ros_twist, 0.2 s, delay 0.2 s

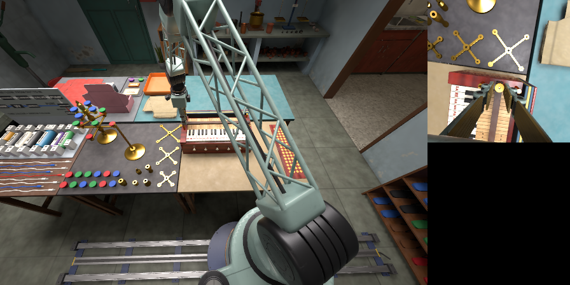R 863 165 190, 1 0 -100, 97 -25 1, 30. Base. Camera 51 189 1000, 56 -17 -81, -28 -96 0

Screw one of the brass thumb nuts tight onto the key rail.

twist: {linear: {x: 0.030, y: 0.030, z: 0.004}, angular: {x: 0.00, y: 0.00, z: 0.00}}
gripper: {position: 0.029}
cmd_vel: {linear: {x: 0.000, y: 0.000}, angular: {z: 0.00}}
